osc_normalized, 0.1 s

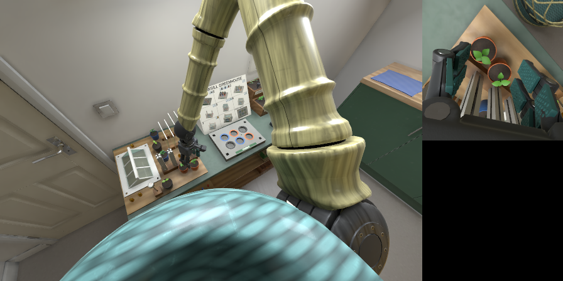R 511 -100 997, 0 1 -100, -53 85 0, 69. Base. Head -25 53. Camera 117 -32 1666, 54 -25 -80, -42 -91 0

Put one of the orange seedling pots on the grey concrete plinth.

[0.006, -0.044, -0.038, 0.004, -0.002, 0.039, -0.22, 0.000, 0.000, 0.000, 0.000, 0.000]
